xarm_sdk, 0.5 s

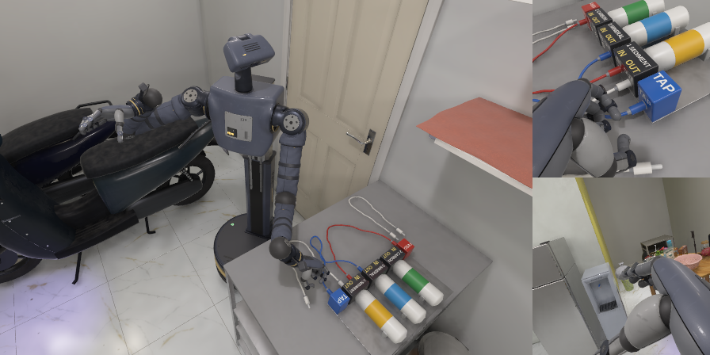R 495 -315 499, 88 17 -44, 34 -87 35, 96, tips 15 -12 123, 21 106 124, 4 106 125, -13 107 122, -28 104 102. L 516 472 64, 31 32 -89, 75 -66 3, 10, tips 18 -29 106, 17 -65 108, 7 -43 72, -10 -41 63, -22 -39 57. Camera 1071 480 1058, -69 -26 -67, -36 93 1
right.set_servo_cartesian([494.6, -314.9, 498.7, 140.9, -55.9, 55.3])
right.set_gripper_position(850)
right.move_thumb(14.9, -12.0, 123.1)
right.move_index(21.1, 105.7, 124.2)
right.move_middle(3.9, 106.3, 125.3)
right.move_ring(-12.5, 106.7, 121.6)
right.move_little(-28.1, 104.4, 102.2)
left.set_servo_cartesian([516.1, 471.7, 63.6, 178.3, -26.8, 49.7])
left.set_gripper_position(86)
left.move_thumb(17.6, -29.2, 106.1)
left.move_index(17.5, -65.0, 107.7)
left.move_middle(6.7, -42.9, 71.9)
left.move_ring(-10.0, -40.9, 62.6)
left.move_little(-21.6, -39.5, 56.8)

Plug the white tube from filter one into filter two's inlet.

right.set_servo_cartesian([494.7, -315.0, 498.7, 140.9, -55.9, 55.3])
left.set_servo_cartesian([534.3, 441.4, 33.9, 180.1, -28.1, 39.5])
left.set_gripper_position(87)
left.move_thumb(17.6, -29.6, 106.0)
left.move_index(17.2, -64.8, 107.6)
left.move_middle(5.7, -43.2, 74.5)
left.move_ring(-10.0, -40.4, 65.5)
left.move_little(-21.1, -39.1, 59.7)
